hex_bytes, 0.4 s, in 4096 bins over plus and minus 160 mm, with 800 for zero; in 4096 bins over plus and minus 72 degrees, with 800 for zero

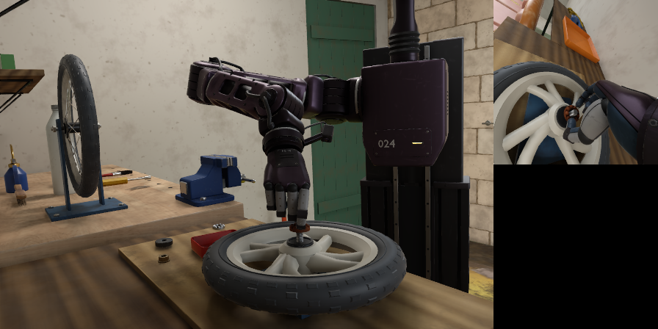R 66 170 571, 0 100 0, -2 0 -100, 14, tips 14 20 91, 14 57 91, 5 37 57, -8 34 51, -18 33 46. Base. Camera 278, -1 12 99, 100 6 0

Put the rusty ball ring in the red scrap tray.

7316EF668801809904DF08007F38027FA81D80E8008008007FA8057F37FB80E7F3800800800
